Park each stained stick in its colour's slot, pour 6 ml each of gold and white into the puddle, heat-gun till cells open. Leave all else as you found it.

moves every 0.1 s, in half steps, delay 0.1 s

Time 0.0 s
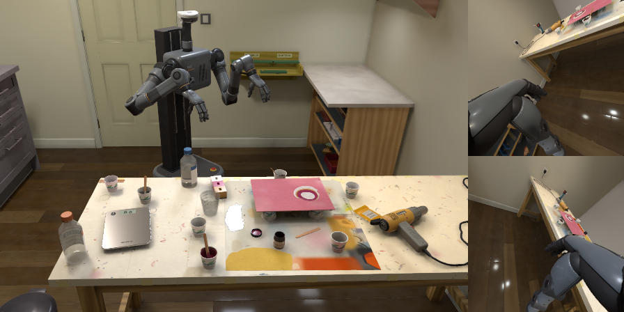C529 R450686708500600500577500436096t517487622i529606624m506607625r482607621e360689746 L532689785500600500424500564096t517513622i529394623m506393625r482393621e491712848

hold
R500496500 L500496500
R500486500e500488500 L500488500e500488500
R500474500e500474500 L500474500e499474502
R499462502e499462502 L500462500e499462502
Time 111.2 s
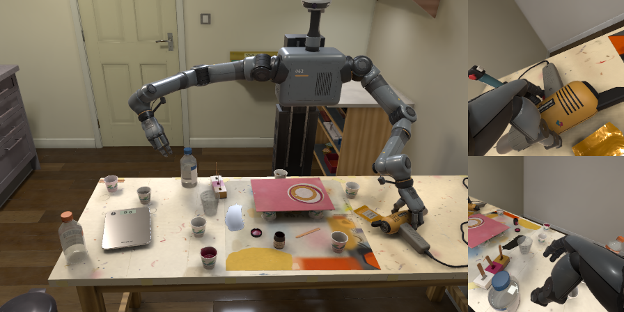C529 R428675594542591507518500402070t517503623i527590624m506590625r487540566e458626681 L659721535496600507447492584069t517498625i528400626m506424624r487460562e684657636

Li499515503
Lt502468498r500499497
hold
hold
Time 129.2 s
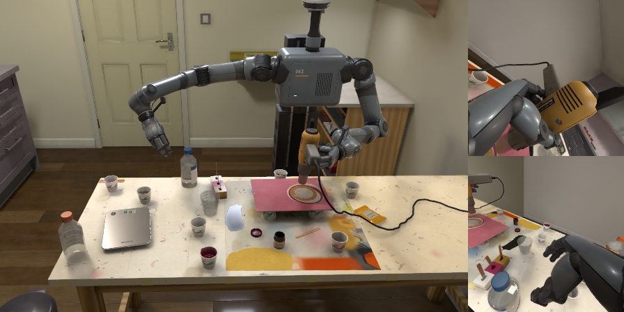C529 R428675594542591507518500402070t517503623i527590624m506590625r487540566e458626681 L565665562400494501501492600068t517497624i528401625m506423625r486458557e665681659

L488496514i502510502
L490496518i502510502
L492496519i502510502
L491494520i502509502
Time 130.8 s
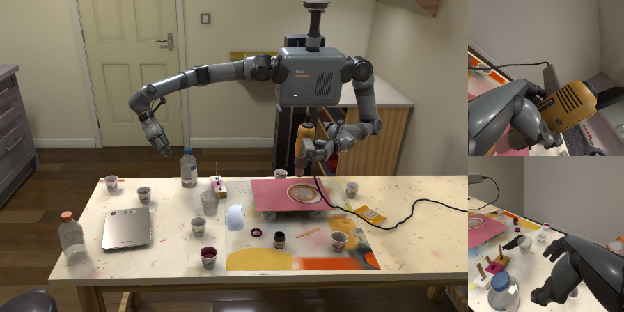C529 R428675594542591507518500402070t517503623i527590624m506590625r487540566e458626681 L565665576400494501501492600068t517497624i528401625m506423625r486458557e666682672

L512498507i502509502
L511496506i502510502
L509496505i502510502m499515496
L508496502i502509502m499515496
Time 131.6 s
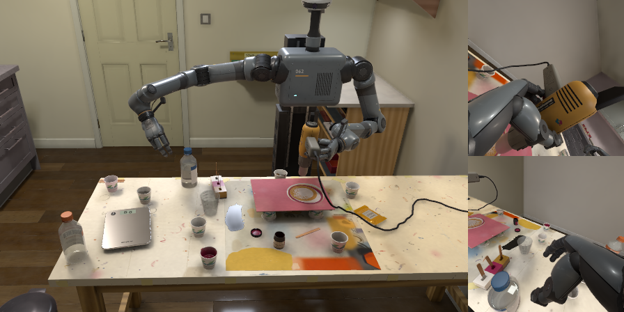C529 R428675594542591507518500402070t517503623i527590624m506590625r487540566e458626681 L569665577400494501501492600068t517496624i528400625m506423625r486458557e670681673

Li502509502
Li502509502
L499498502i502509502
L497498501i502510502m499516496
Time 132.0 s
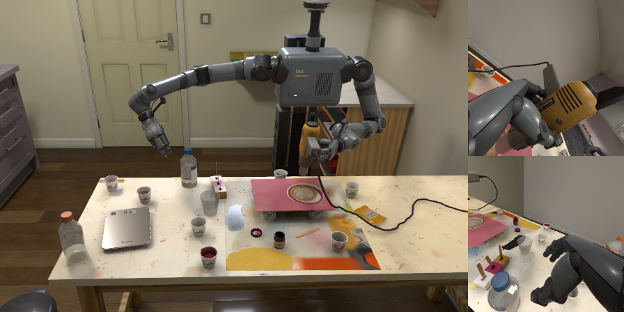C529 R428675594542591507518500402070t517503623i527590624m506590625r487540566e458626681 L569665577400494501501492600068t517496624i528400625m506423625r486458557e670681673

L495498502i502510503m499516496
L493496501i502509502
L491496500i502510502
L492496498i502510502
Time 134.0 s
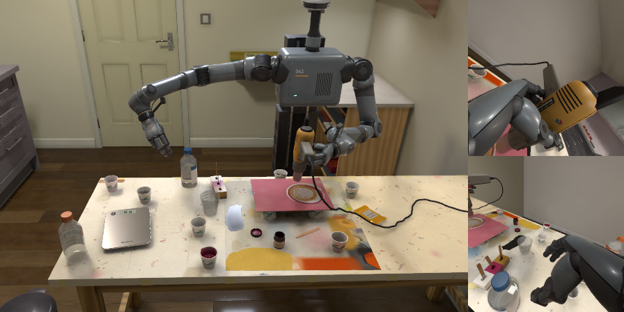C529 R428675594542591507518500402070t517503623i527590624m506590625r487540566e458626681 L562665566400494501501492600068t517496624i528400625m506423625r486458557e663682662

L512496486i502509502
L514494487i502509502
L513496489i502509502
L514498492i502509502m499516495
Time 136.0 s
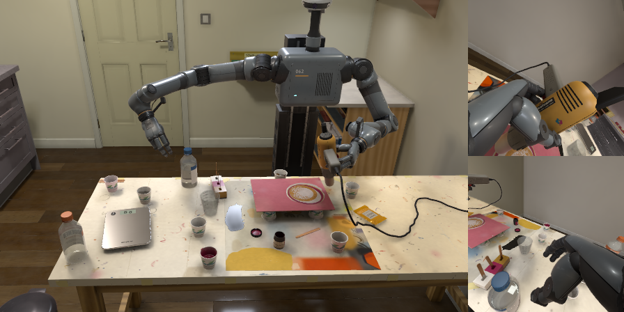C529 R428675594542591507518500402070t517503623i527590624m506590625r487540566e458626681 L588666556404528495490485598068t517496624i528400625m506423625r486458557e681672657

L574492481508492464500i502509502
L574490481507492465500i502509502
L574492481507494465500i502509502
L574490481507494463500i502509502
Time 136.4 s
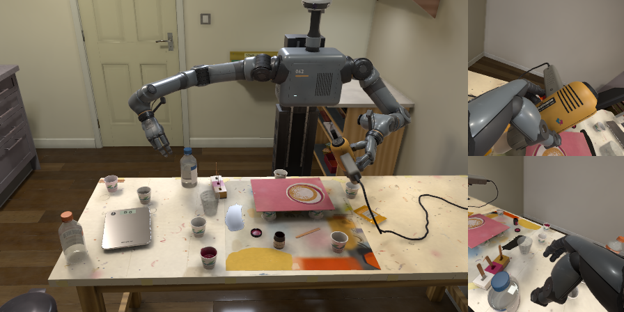C529 R428675594542591507518500402070t517503623i527590624m506590625r487540566e458626681 L604666552415552492480482596068t517496624i528400625m506423625r486458557e690661652

L574490481507492463500i503509502
L573490483508492464500i503509502
L574492481508492464500i503509502
L574492481508492464500i503509502
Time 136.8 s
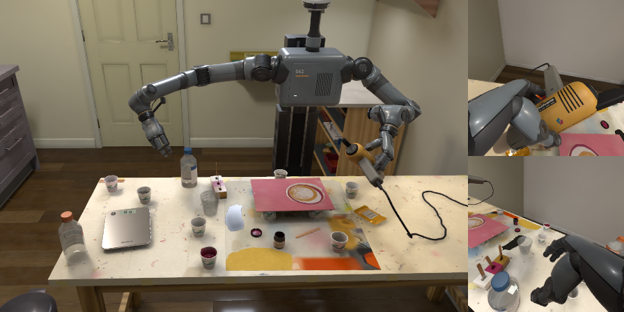C529 R428675594542591507518500402070t517503623i527590624m506590625r487540566e458626681 L621665548433574493470482594068t517496624i528400625m506423625r486458557e696651647

L571492482508492464500i503509502
L572492480507492463500i503509502
L572492480507492463500i503509502
L571494482508492464500i503509502
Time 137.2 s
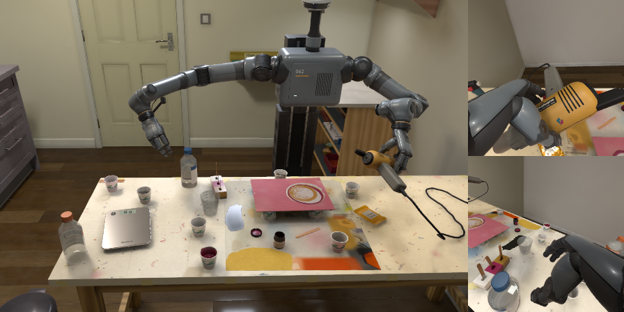C529 R428675594542591507518500402070t517503623i527590624m506590625r487540566e458626681 L637666543456590495460486590068t517496624i528400625m506423625r486458557e698643642

L569508483507492465500i503509502e503468479
L567530482507492467500i503509502e500480484
L551558487504494475500i503509502e495500493
L529580493501496485500i503509502e492518502
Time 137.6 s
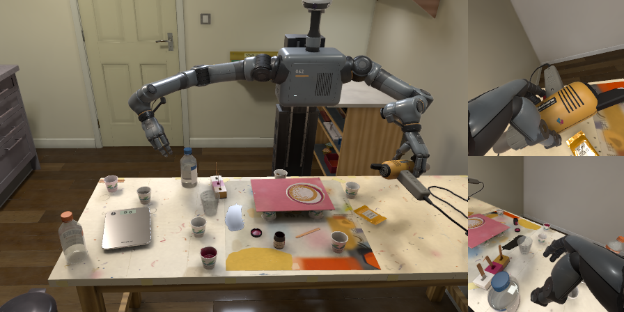C529 R428675594542591507518500402070t517503623i527590624m506590625r487540566e458626681 L653671539480598499452491587068t517496624i528400625m506423625r486458557e698639638

L517594498501498489500t501471498i503509502m499516495e490528506
L514594499499498493500i503509502m499516495e489532508
L514594499499498493500i503509502m499516495e487532507
L512594500499498493500i503509502m499516495e485530503
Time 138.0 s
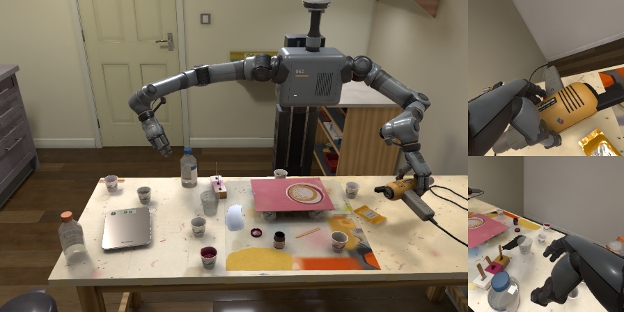C529 R428675594542591507518500402070t517503623i527590624m506590625r487540566e458626681 L657692538488599501450493586068t517496624i528401625m506423625r486458557e696645639

L509586500500498496500i503509502m499516495
L506580501499498497500i503509502m499516495
L504570500i503509502m499516495
L504564502i503509502m499516495
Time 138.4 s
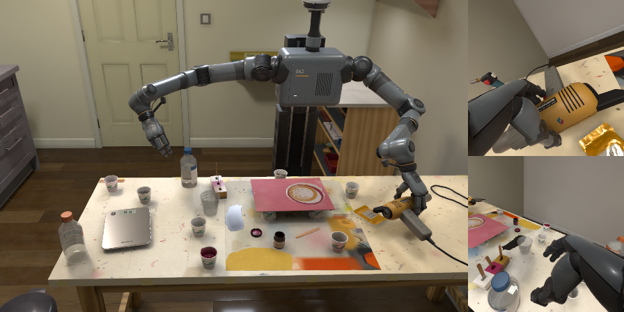C529 R428675594542591507518500402070t517503623i527590624m506590625r487540566e458626681 L659711538492600502449494586068t517496624i528401625m506423625r486458557e692652640

L501550503i503509502m499516495
L499536502498500499500i503509502m499516495
L499518502i503509502m499516495
Li503509502m499516495
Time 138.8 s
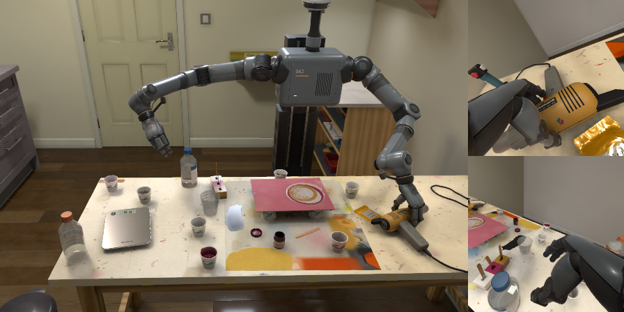C529 R428675594542591507518500402070t517503623i527590624m506590625r487540566e458626681 L659721537493600501449495586068t517496624i528400625m506423625r486458557e689655640

Li503509502m499516495
Li503509502m499516495
Li503509502m499516495
Li503509502m499516495
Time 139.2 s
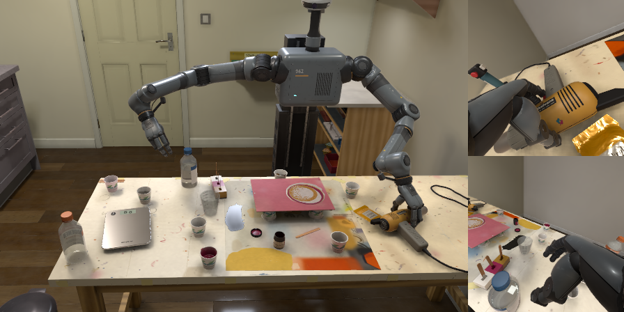C529 R428675594542591507518500402070t517503623i527590624m506590625r487540566e458626681 L659721538493600500449496586068t517496624i528400625m506423625r486458557e689655640

L503504499t501482500i502506501m499510497
Lt500497500i500501500m500502500
L502502501t500501500i500499500m500499500
L502500501t500501500i500498500m500499500
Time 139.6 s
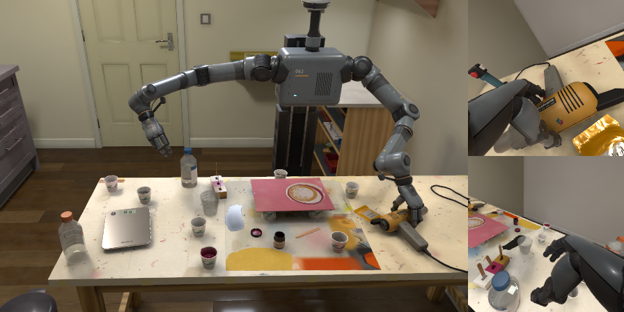C529 R428675594542591507518500402070t517503623i527590624m506590625r487540566e458626681 L659721538493600501449496586070t517498624i528400625m506422625r486458557e689655640

L501492498t500501501i500498500m500498500
L502476496t500501501i500499500m500497500
L505454491498500499500t500507500i500497499m500490500r500501503e513478493
L507432483493500496500t501513497m500480500r500501505
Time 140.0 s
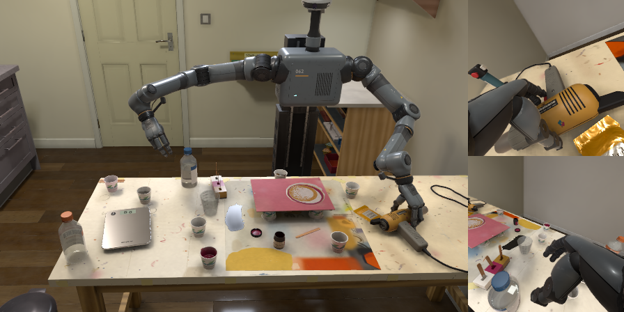C529 R428675594542591507518500402070t517503623i527590624m506590625r487540566e458626681 L659718537492600501449495586077t516502625i529398625m506419625r486458557e691653640

L512430470488502493500m500476499r500501505
L520446451479504489500t500506498r500501505
L529466438472506485500r500501505
L529486434470506484500i500499500
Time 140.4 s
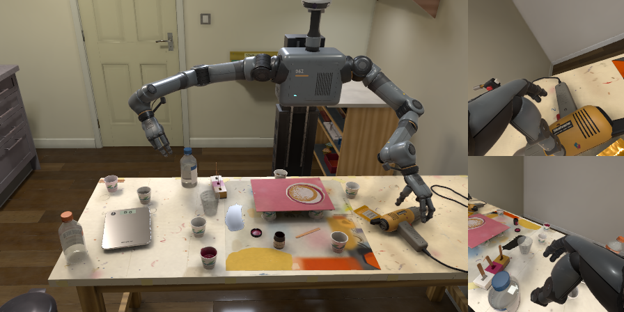C529 R428675594542591507518500402070t517503623i527590624m506590625r487540566e458626681 L663705529499599489450510586096t517513622i529395624m506394625r487459564e691650638

L528502440471504486500m500499500
L520516459478504490500
L512522477488504493500
L505514491495502497500e496502495
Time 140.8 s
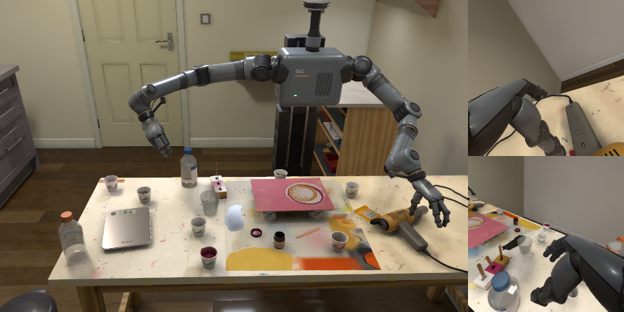C529 R428675594542591507518500402070t517503623i527590624m506590625r487540566e458626681 L669706517508596471455529585096t517513622i529395624m506393624r487460566e687653636

hold
hold
hold
hold
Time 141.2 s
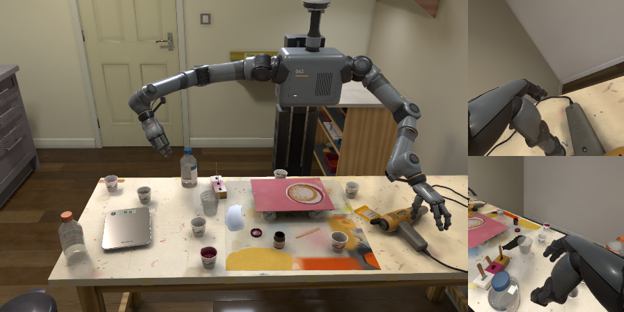C529 R428675594542591507518500402070t517503623i527590624m506590625r487540566e458626681 L669707516508595470456530584096t517513622i529395624m506393624r487460566e687653635

hold
L501502498
hold
hold
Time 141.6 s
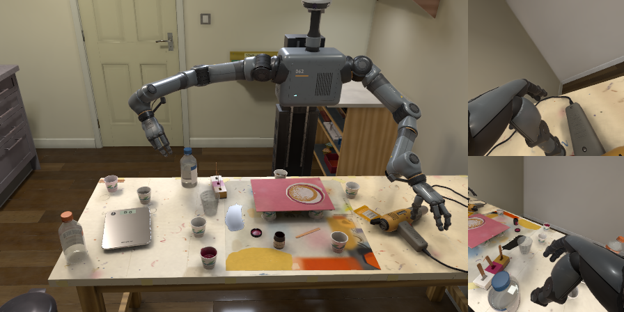C529 R428675594542591507518500402070t517503623i527590624m506590625r487540566e458626681 L669707516508595470456530584096t517513622i529395624m506393624r487460566e687653635

hold
hold
hold
L495512504
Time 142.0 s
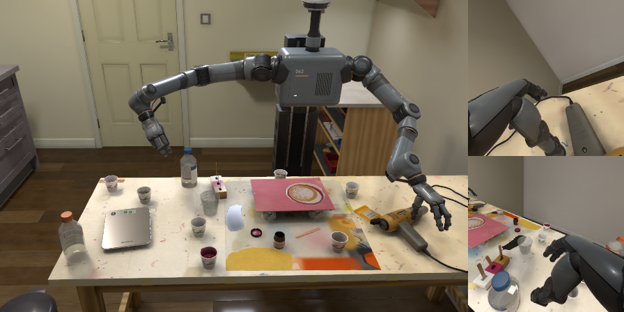C529 R428675594542591507518500402070t517503623i527590624m506590625r487540566e458626681 L669707516508595470456530584096t517513622i529395624m506393624r487460566e687653635

L493526510
L493530510500502500500
L497526505
L503524499
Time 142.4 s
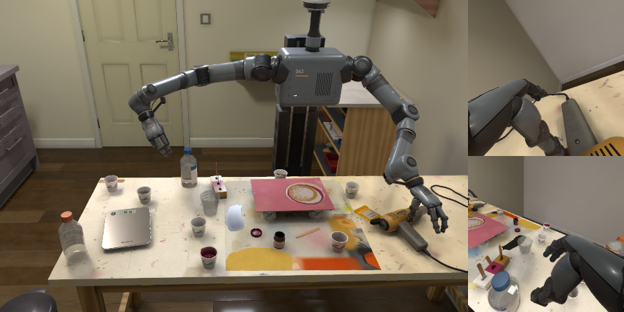C529 R428675594542591507518500402070t517503623i527590624m506590625r487540566e458626681 L668712517508595470457530585096t516513622i529395624m506393624r487460566e686655636

L500524496
L501530494t501500500
L505536491
L507538490
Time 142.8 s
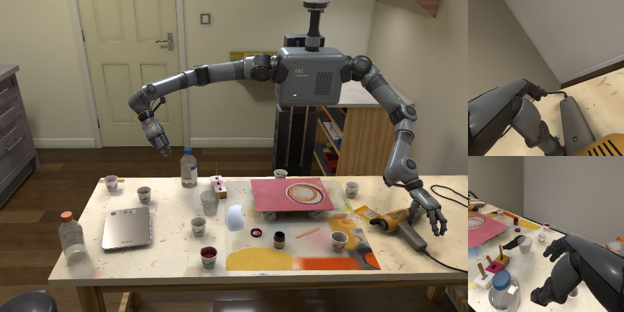C529 R428675595542591507518499402070t517503623i527590624m506590625r487540566e458626681 L667713516507595470457529585096t516515621i529395624m506393624r487460566e684656634

L508538489t502497501
L510538485
R505500491502500501500 L510536485t502495502
L510536485t503494502
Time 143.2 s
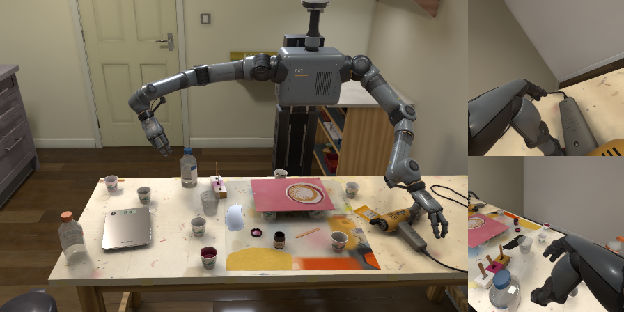C529 R428675595542591507518499402070t517503623i527590624m506590625r487540566e458626681 L668714514505596473457527586096t516516620i529395624m506393624r487460566e682655632

L510536485t503493502
L510536485t503490503
L509536487
L510534490t504491502
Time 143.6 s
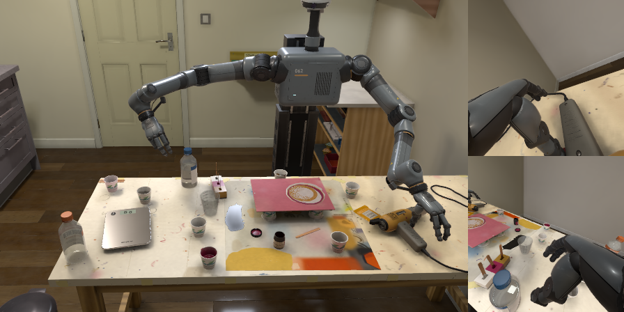C529 R428675595542591507518500402070t517503623i527590624m506590625r487540566e458626681 L668714512505596474457526586096t515516620i529395624m506393624r487460566e681655630

Lt504490503
L511534492489496494500
Lt505490502
L508534493t505489503
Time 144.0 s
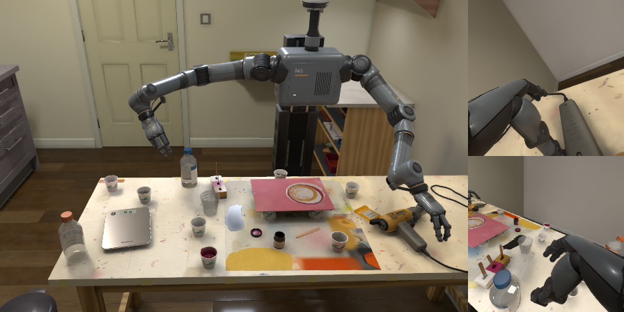C529 R428675595542591507518500402070t517503623i527590624m506590625r487540566e458626681 L669714512505596473457526586096t515518620i529395624m506393624r487460566e681655630

hold
L509534491
L507530495
L508520502
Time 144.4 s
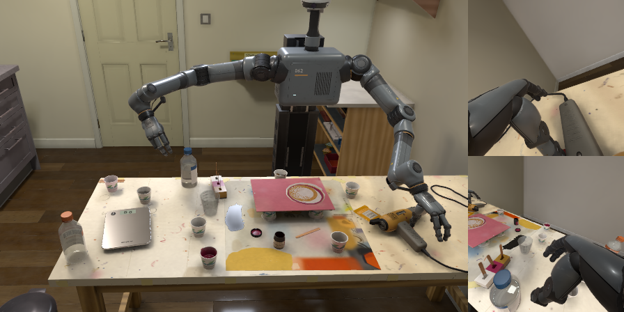C529 R428675595542591507518499402070t517503623i527590624m506590625r487540566e458626681 L668714512505596473457526587096t516518620i529395624m506393624r487460566e681655630

L505510507t505489503e509506516
L503500511
L502486508
L503468504t502495501
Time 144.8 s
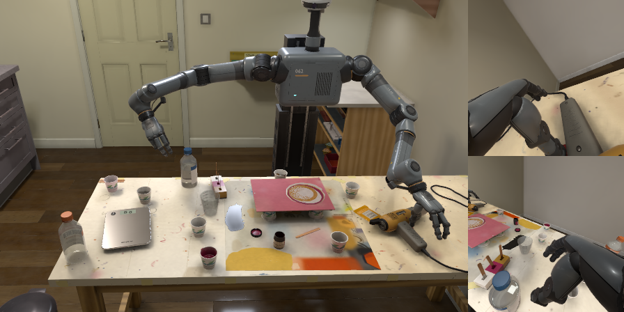C529 R428675594542591508518500402070t517503623i527590624m506590625r487540566e458626681 L669713514507596472457528586096t519511622i529395624m506393624r487460566e684654633

L501448503
R499500502 L499438506t498504500
L498440508t497505499
L497454505t497504499
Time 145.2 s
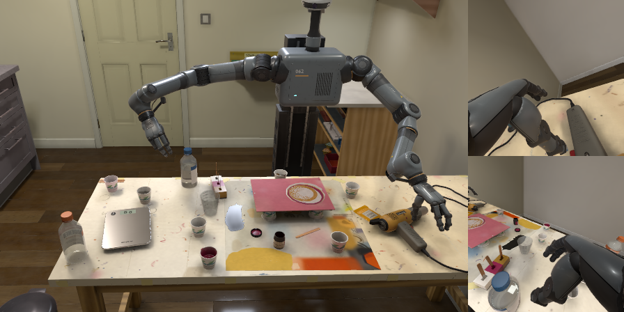C529 R428675594542591508518500402070t517503623i527590624m506590625r487540566e458625681 L669702515508595469456531585096t519510623i529395624m506393624r487460566e688651635

L499472502
Lt499501500
hold
hold
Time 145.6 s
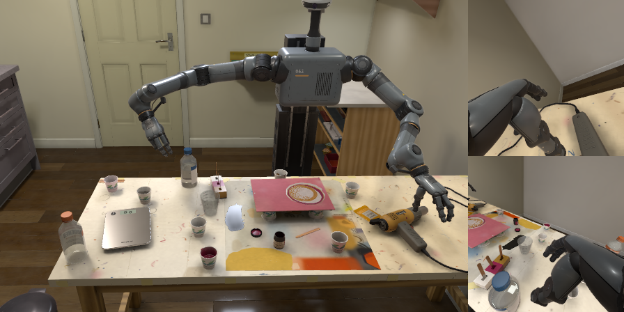C529 R428675594542591508518500402070t517503623i527590624m506590625r487540566e458625681 L668697516508595469456531584096t517513622i529395624m506393624r487460566e689650635

hold
hold
hold
hold
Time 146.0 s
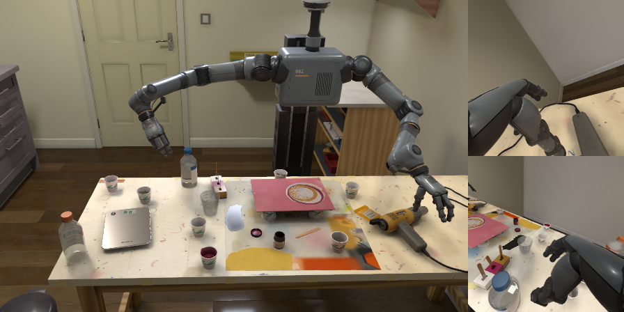C529 R428675594542591508518500402070t517503623i527590624m506590625r487540566e458625681 L669697516508595469456531584096t517513622i529395624m506393624r487460566e689650635

hold
hold
hold
hold
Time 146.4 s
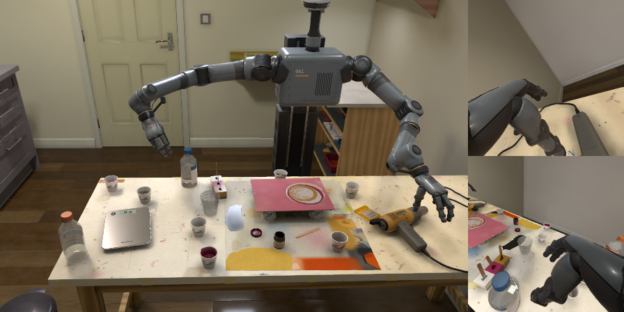C529 R428675594542591508518500402070t517503623i527590624m506590625r487540566e458625681 L669697516508595469456531584096t517513622i529395624m506393624r487460566e689650635

hold
hold
hold
hold
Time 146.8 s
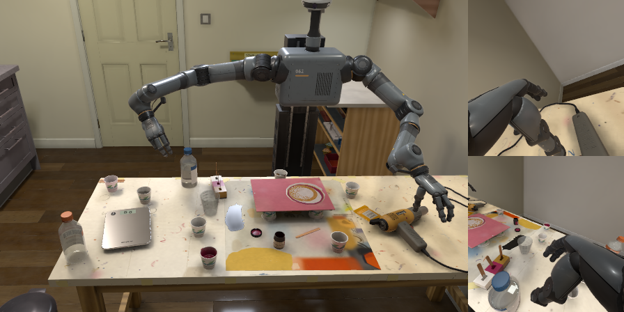C529 R428675594542591508518500402070t517503623i527590624m506590625r487540566e458625681 L669697516508595469456531584096t517513622i529395624m506393624r487460566e689650635

hold
hold
hold
hold
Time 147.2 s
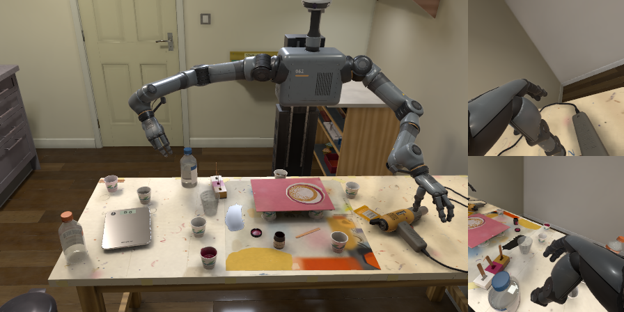C529 R428675594542591508518500402070t517503623i527590624m506590625r487540566e458625681 L669697516508595469456531584096t517513622i529395624m506393624r487460566e689650635

hold
hold
hold
hold
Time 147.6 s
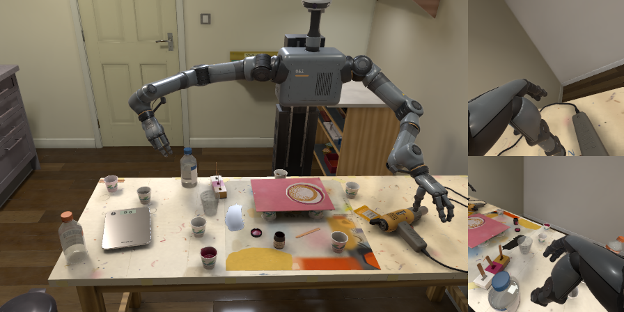C529 R428675594542591508518500402070t517503623i527590624m506590625r487540566e458625681 L669697516508595469456531584096t517513622i529395624m506393624r487460566e689650635

hold
hold
hold
hold
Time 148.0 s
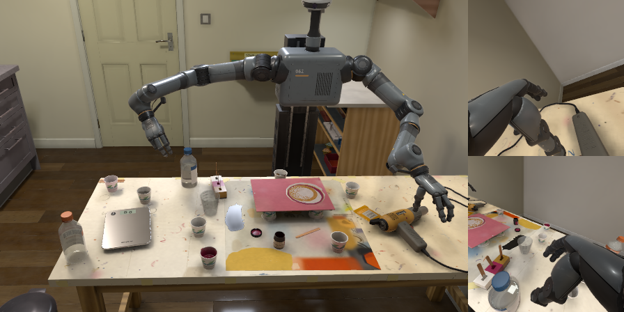C529 R428675594542591508518500402070t517503623i527590624m506590625r487540566e458625681 L669697516508595469456531584096t517513622i529395624m506393624r487460566e689650635

hold
hold
hold
hold
